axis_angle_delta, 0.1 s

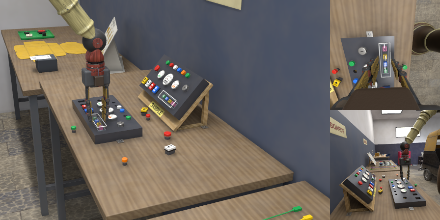R 554 -163 935, 0 0 -100, -94 33 0, 41. Camera -248 -1361 1545, 64 67 -38, 73 -68 2

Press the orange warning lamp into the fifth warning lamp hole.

position: -0.4 -0.8 1.4; rotation: 0.26 0.96 0.06 0.1; gripper: 3.1
